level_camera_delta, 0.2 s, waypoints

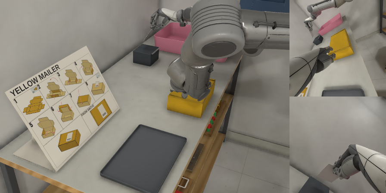R 58 520 1586, -59 77 26, -70 -64 32, 0, tips 17 42 134, 25 52 135, 7 56 134, -11 49 130. L 149 629 949, 0 100 -3, -7 -3 -100, 39, tips 30 -105 101, 29 -155 104, 5 -165 110, -19 -157 105. Base. Camera 1512, 1 52 86, 100 -2 0

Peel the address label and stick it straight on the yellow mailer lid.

R511485494500500500500t500515495i499496498m499495498r500500500 L500500500t500500500i500501501m500500500r500500500 B500500500
